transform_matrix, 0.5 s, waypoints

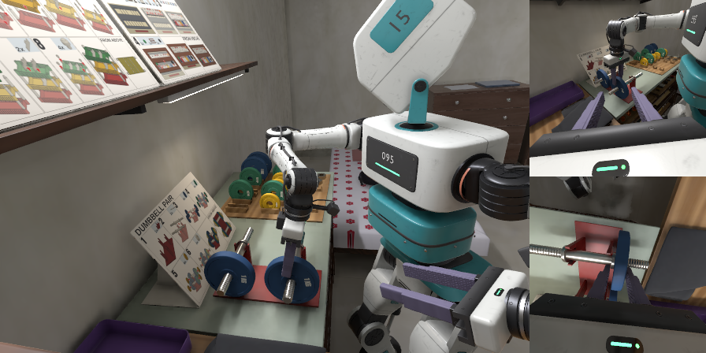R 447 9 143, 17 -10 -98, 49 87 0, 36. L 325 285 285, 36 -88 -30, -93 -38 0, 64. Base. Camera 638 640 695, -22 -89 -40, -96 28 -10
right matrix: -0.854 0.491 0.171 0.447 0.481 0.871 -0.101 0.009 -0.199 -0.004 -0.980 0.143; gripper: 0.036
left matrix: 0.117 -0.925 0.361 0.325 -0.280 -0.379 -0.882 0.285 0.953 0.002 -0.304 0.285; gripper: 0.064
base: 0.000 0.000 0.000

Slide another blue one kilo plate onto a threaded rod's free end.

right matrix: -0.854 0.491 0.171 0.435 0.481 0.871 -0.101 0.006 -0.199 -0.004 -0.980 0.211; gripper: 0.048
